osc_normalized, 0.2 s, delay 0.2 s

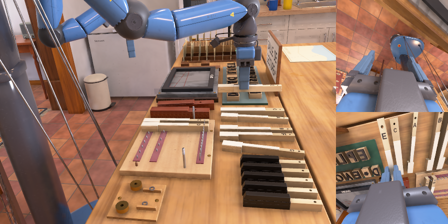R 619 -166 972, 1 0 -100, -35 -94 0, 12. L 300 300 1010, 0 0 -100, 0 -100 0, 94. Base. Camera 267 -950 1294, 12 89 -43, 98 -17 -9

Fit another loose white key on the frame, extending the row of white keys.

[-0.266, -0.107, 0.008, 0.000, 0.000, 0.000, 0.82, 0.000, 0.000, 0.000, 0.000, 0.000, 0.000, -1.00, 0.000, 0.000, 0.000]
